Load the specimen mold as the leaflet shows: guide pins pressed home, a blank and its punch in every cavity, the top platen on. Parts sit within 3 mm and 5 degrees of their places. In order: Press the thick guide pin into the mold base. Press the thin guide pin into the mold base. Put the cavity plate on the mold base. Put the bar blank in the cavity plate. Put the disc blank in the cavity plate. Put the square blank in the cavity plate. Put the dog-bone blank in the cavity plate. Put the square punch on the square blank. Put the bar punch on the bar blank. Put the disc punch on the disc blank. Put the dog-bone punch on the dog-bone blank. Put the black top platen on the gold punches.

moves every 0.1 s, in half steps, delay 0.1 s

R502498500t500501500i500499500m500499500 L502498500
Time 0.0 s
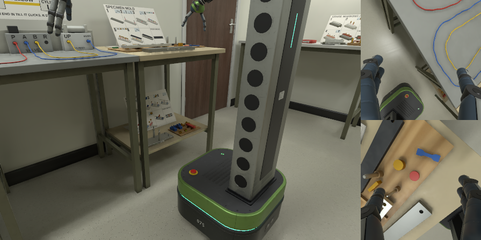C523 R521495650484597518599517496126t500425646i512574647m488574647e586438562 L397495458465590527493469595126t500575645i512426647m488426647e496437460

R495490497504494501500t500509500i500491500m500491500
R482478491513484504500t500512500i500488500m500488500
R466476482526466508500t500511500i500489500m500489500
R449482475541450511500t500510499i500490499m500490499
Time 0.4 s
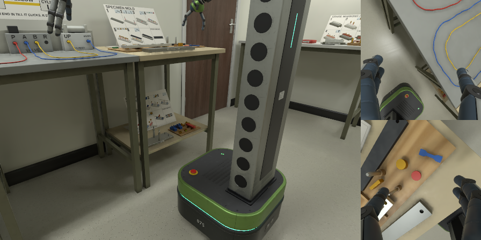C523 R519493649482596521598518502112t500435646i512564647m488564647e587438561 L397495458465590527493469595126t500575645i512426647m488426647e496437460

R444498472543446511500t500511500i500489500m500489500
R449512475540454509500t500511500i500489500m500489500
R464516482527468505500t500512500i500488500m500488500
Rt500511500i500489500m500489500
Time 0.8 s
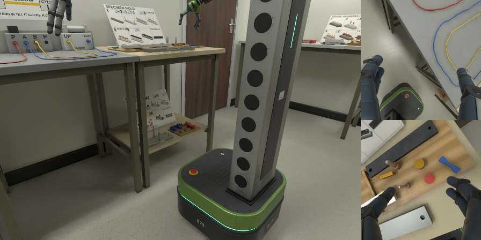C523 R510493645469588536592518535085t500448646i512550647m488550647e588439557 L397495458465590527493469595126t500575645i512426647m488426647e496437460

R495506495t500511500i500489500m500489500
R502502498502498502500t500511500i500488500m500488500
R502500500t500512500i500488500m500488500
Rt500512500i500488500m500488500
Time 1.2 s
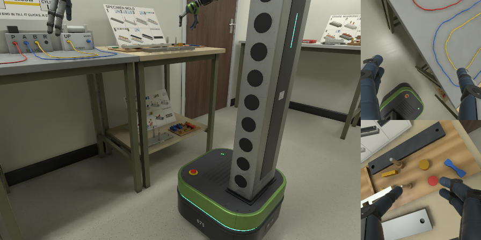C523 R508494644467587538591518538058t500462646i512537647m488537647e588439557 L397495458465590527493469595126t500575645i512426647m488426647e496437460

Rt500512500i500488500m500488500
Rt500512500i500488500m500488500
Rt500505499i500496499m500496499
R504498499t500516495i500488497m500488497
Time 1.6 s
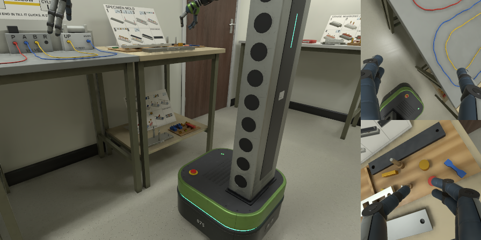C523 R508494645467587538591518538034t500474646i512525647m488525647e588439557 L397495458465590527493469595126t500575645i512426647m488426647e496437460

Rt500504499i500497499m500497499
Rt500514495i500489497m500489497
Rt500496502i500501501m500501501
Rt500504500i500496500m500496500
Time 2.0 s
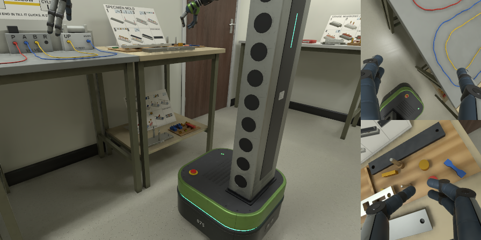C523 R509494644467587538591518538014t500485642i512517644m488517644e588439557 L397495458465590527493469595126t500575645i512426647m488426647e496437460

Rt500493503i500504502m500504502
hold
B501500500
B507500499
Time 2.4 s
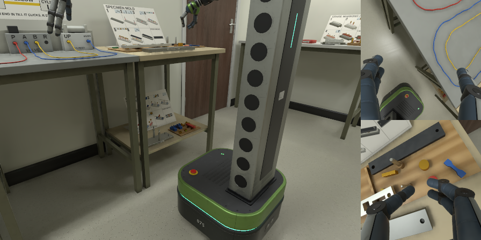C523 R509494645467587538591518538024t500479645i512520646m488520646e588439557 L397495458465590527493469595126t500575645i512426647m488426647e496437460

B518501497
B530501496
B540502495
B547502494
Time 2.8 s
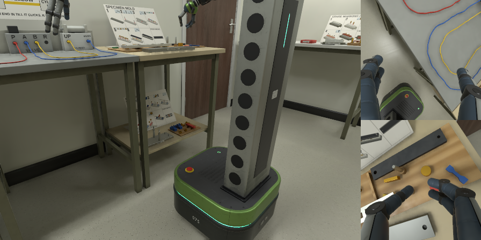C523 R504493650467586538591518538025t500479645i512520646m488520646e583439562 L391495465465589528494468595126t500575645i512426647m488426647e491437466

B550502493
B550502493
B547502494
B540501495
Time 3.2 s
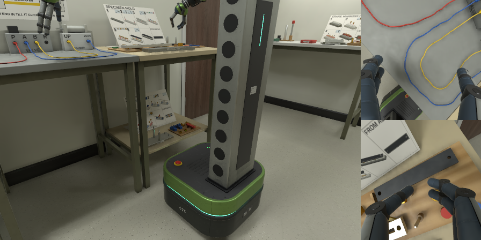C523 R489494668469587538592517536025t500478645i512520646m488520646e568439576 L373496485466590528496469595126t500575645i512426647m488426647e474437482

B531501496
R508496497 B521501497
hold
hold
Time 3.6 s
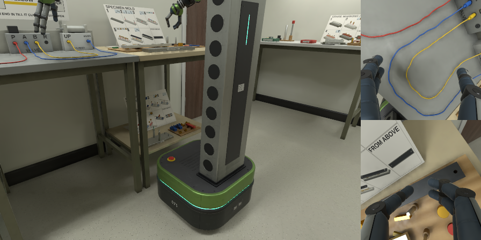C523 R483494677469587539592518535025t500478645i512520646m488520646e559439585 L364495496466590528497469595126t500575645i512426647m488426647e464437493

hold
hold
hold
hold
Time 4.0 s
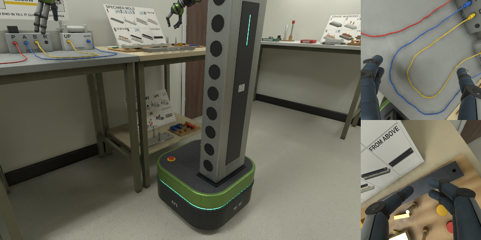C523 R484494676469586539592518535025t500478645i512520646m488520646e559439585 L365495494466590529497469595126t500575645i512426647m488426647e464437493

hold
hold
hold
hold
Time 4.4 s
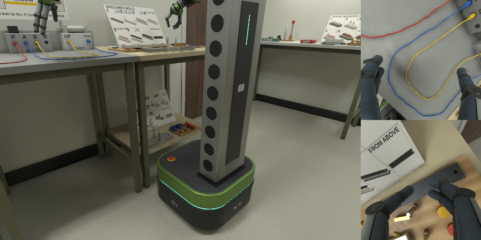C523 R483494677469587539592518535025t500478645i512520646m488520646e559439586 L364495495466590528497469595126t500575645i512426647m488426647e463437493

hold
hold
hold
R498482490497500496500
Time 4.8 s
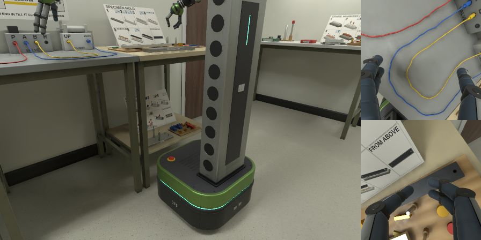C523 R483494677469587539592518535025t500478645i512520646m488520646e559439586 L365495495466590528497469595126t500575645i512426647m488426647e464437493

R494466481493498493500
R494464481483492483500
R493474483473488472500
R482492458463484464500
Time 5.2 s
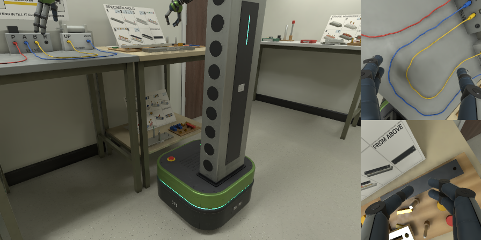C523 R482489674475592531592513537025t500478645i512520646m488520646e557438589 L365495495466590528497469595126t500575645i512426647m488426647e464437493

R470510426458484459500
R465538409458484461500
R470560412463486466500
R480568436476490478500
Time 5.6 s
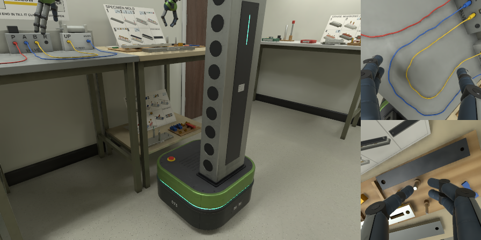C523 R477495661494600508590502543025t500478645i512520646m488520646e550436595 L364495495466590528497469595126t500575645i512426647m488426647e464437493

R491564461486494488500
R497544484
hold
hold
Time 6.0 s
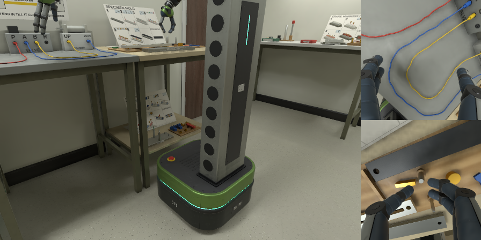C523 R476503656500600502589500545025t500478645i512520646m488520646e547435597 L364495495466590528497469595126t500575645i512426647m488426647e464437493

hold
hold
hold
R504512497
R506526497
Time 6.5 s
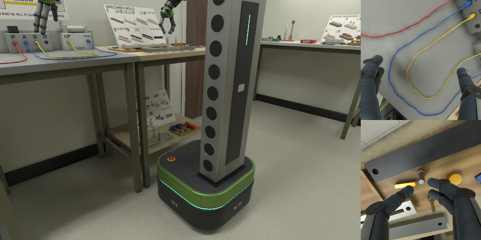C523 R476503656499600502589500545025t500478645i512520646m488520646e547435597 L364495495466590528497469595126t500575645i512426647m488426647e464437493

R506538497
R504542499
R504540499
R502534500
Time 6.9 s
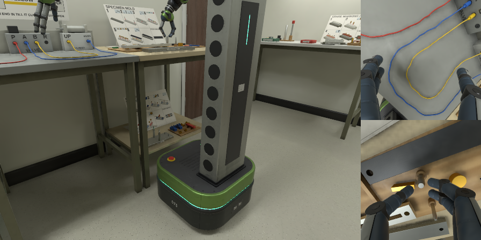C523 R476510656499600502589500546025t500478645i512520646m488520646e546435598 L364495495466590528497469595126t500575645i512426647m488426647e464437493

R502522500
hold
hold
hold
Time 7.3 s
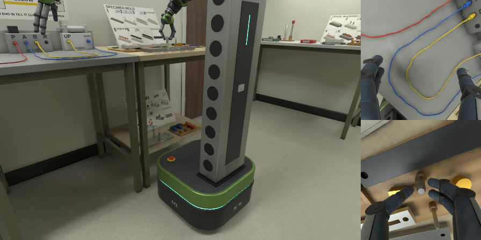C523 R476513656499600502589500546025t500478645i512520646m488520646e546435598 L364495495466590528497469595126t500575645i512426647m488426647e464437493

hold
Rt500504500i500495500m500495500
hold
Rt500504500
Rt500504500i500495500m500495500
Rt500504500i500495500m500495500
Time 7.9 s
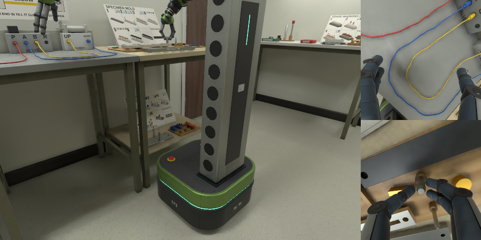C523 R476513656499600502589500545016t500482645i512516646m488516646e546435598 L364495495466590528497469595126t500575645i512426647m488426647e464437493

Rt500504500
Rt500504500i500495500m500495500
Rt500499500i500500499m500495500
Rt500499500i500500499m500495500
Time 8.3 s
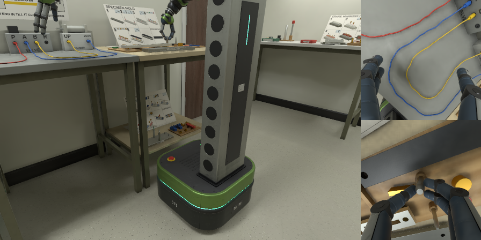C523 R476513656499600502589500545009t500486645i512513647m488511646e546435598 L364495495466590528497469595126t500575645i512426647m488426647e464437493

Rm500495500
Rt500505498i500496499m500497499
Rt500517492i500486495m500489494
Rt500527485i500478490m500482489
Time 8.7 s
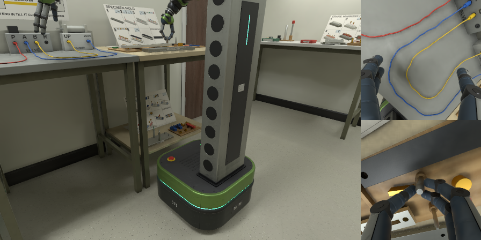C523 R476513656499600502589500545006t500486645i512513646m488506646e546435598 L364495495466590528497469595126t500575645i512426647m488426647e464437493

Rt500528483i500475487m500481488
R502494500t500524486i500473486m500487492
R502488498i500472486m500489494
R502480498t500522488
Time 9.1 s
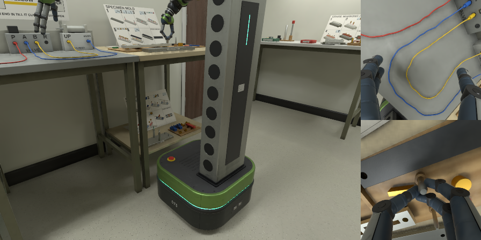C523 R476513656499600502589500545000t500491642i512514647m488496640e546435598 L364495495466590528497469595126t500575645i512426647m488426647e464437493

R502472498
R502468498
R502464500
R502468500i500471485
